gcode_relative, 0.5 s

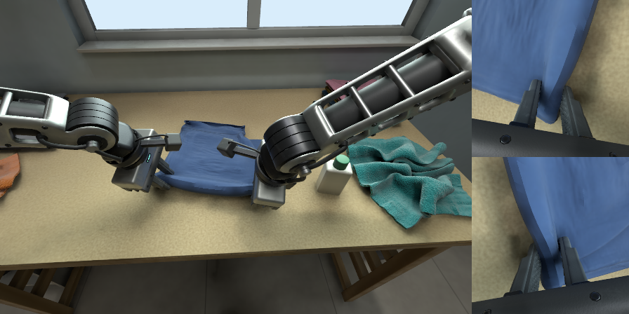R 394 -47 20, 32 13 -94, 94 -13 31, 24. L 424 158 20, 28 -21 -94, -94 14 -31, 25. Base. Head 0 46. Camera 119 0 405, 70 0 -72, 0 -100 0

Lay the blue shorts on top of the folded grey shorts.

T1 G91 G1 X5.2 Y-0.8 Z0.5 A-0.4 B-5.5 C-0.3 S14.7
T2 G91 G1 X5.3 Y-2.0 Z0.5 A-0.7 B-5.2 C0.1 S14.6
